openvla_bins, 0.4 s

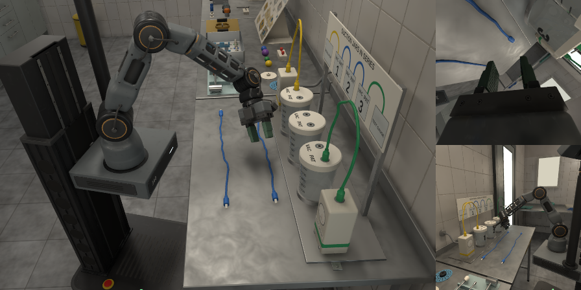R 140 -28 1117, 24 97 -9, 77 -25 -59, 42. Base. Camera 795, -5 -79 -61

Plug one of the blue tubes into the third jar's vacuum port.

140 167 96 106 81 152 115 128 128 128
